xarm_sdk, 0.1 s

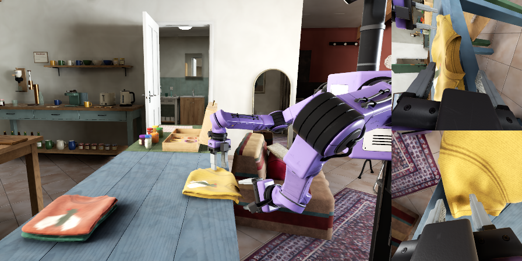R 559 -151 824, 0 0 -100, 67 75 0, 47. L 425 91 809, 65 -68 -34, -24 24 -94, 78. Base. Camera 393 960 1197, 24 -95 -19, -97 -24 0
right.set_servo_cartesian([558.6, -151.0, 824.1, -179.9, 0.0, 138.2])
right.set_gripper_position(429)
left.set_servo_cartesian([424.8, 90.7, 809.5, -109.9, -0.1, -136.0])
left.set_gripper_position(704)
base.move(0.0, 0.0, 0.0)

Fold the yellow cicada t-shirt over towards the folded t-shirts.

right.set_servo_cartesian([557.8, -149.4, 814.2, -180.0, 0.0, 138.2])
left.set_servo_cartesian([431.0, 83.8, 809.5, -110.0, -0.1, -136.0])
base.move(0.2, 0.0, 0.0)
